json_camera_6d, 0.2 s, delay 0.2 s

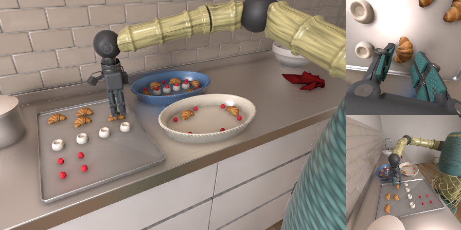R -204 -27 852, 0 85 53, -33 -50 80, 44. Base. Camera 475, 1 -85 -53
{"arm": {"position": [-0.204, -0.027, 0.852], "rotation": [-0.944, 0.180, -0.278, -0.331, -0.500, 0.800], "gripper": 0.044}, "base": [0.000, 0.000, 0.000]}

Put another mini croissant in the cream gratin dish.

{"arm": {"position": [-0.204, -0.007, 0.864], "rotation": [-0.942, 0.185, -0.281, -0.337, -0.501, 0.797], "gripper": 0.044}, "base": [0.000, 0.000, 0.000]}
